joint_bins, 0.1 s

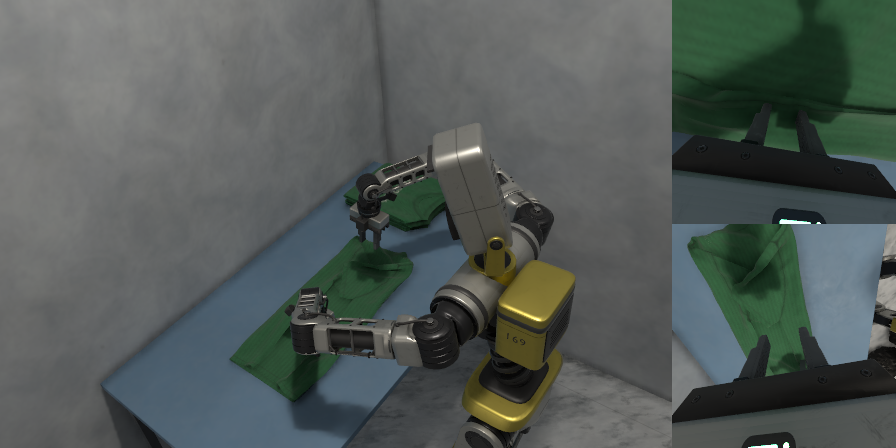R joints 101 31 -101 90 -85 82 -32, 504 -125 241, 10 0 -99, -99 0 -10, 41. L joints 80 23 -114 70 -90 61 -131, 507 143 18, 0 0 -100, 0 -100 0, 36. Torso joints 469. Base. Camera -415 914 1404, 56 -56 -61, -76 -63 -13

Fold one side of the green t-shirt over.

128 128 128 128 128 128 128 96 128 128 128 128 128 128 128 66 128 128 128 128
